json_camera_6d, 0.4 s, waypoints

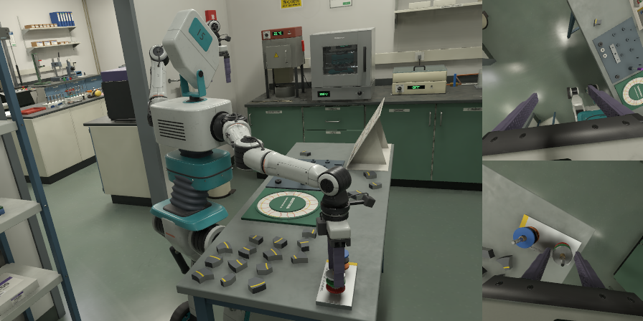R 246 292 1003, 9 94 32, -3 33 -94, 62. L -113 -411 1975, 10 94 32, 72 16 -68, 128. Base. Camera 1519, -10 -94 -32
{"right": {"position": [0.246, 0.292, 1.003], "rotation": [0.995, -0.076, -0.062, -0.034, 0.327, -0.944], "gripper": 0.062}, "left": {"position": [-0.113, -0.411, 1.975], "rotation": [0.686, -0.301, 0.663, 0.721, 0.156, -0.675], "gripper": 0.128}, "base": [0.000, 0.000, 0.000]}

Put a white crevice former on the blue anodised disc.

{"right": {"position": [0.243, 0.239, 0.990], "rotation": [0.994, -0.089, -0.065, -0.032, 0.330, -0.944], "gripper": 0.038}, "left": {"position": [-0.112, -0.411, 1.975], "rotation": [0.686, -0.301, 0.663, 0.721, 0.156, -0.675], "gripper": 0.128}, "base": [0.000, 0.000, 0.000]}
